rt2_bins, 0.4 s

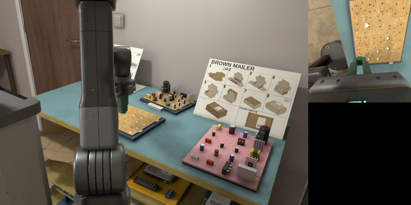R 437 242 117, 0 0 -100, 100 -7 0, 15. Base. Camera -286 -362 568, 77 49 -41, 54 -84 3

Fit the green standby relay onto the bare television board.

0 128 128 113 128 128 128 233 128 128 128
